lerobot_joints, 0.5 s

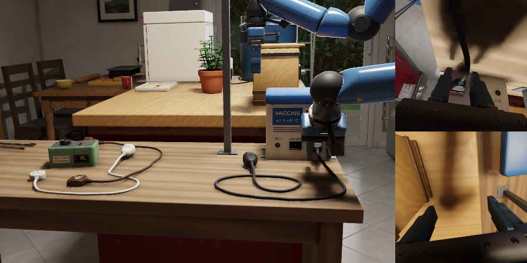R joints 15 25 90 0 -115 -15, 555 -346 226, 0 0 -100, 0 100 0, 94. L joints -18 0 81 40 -74 -84, 404 -33 43, -3 -64 -77, 100 -5 0, 34. Torso joints 817. Camera 572 1018 332, 12 -97 -22, -99 -12 -3
{"right_j1.pos": 15.4, "right_j2.pos": 25.3, "right_j3.pos": 89.6, "right_j4.pos": 0.0, "right_j5.pos": -114.9, "right_j6.pos": -15.4, "right_grip.pos": 100, "left_j1.pos": -17.8, "left_j2.pos": 0.4, "left_j3.pos": 81.1, "left_j4.pos": 40.0, "left_j5.pos": -74.0, "left_j6.pos": -84.0, "left_grip.pos": 36, "t1.pos": 816.9}

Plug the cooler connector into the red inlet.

{"right_j1.pos": 15.3, "right_j2.pos": 25.3, "right_j3.pos": 89.6, "right_j4.pos": 0.0, "right_j5.pos": -115.0, "right_j6.pos": -15.3, "right_grip.pos": 100, "left_j1.pos": -17.8, "left_j2.pos": 0.4, "left_j3.pos": 81.1, "left_j4.pos": 40.0, "left_j5.pos": -74.0, "left_j6.pos": -84.0, "left_grip.pos": 16, "t1.pos": 816.9}
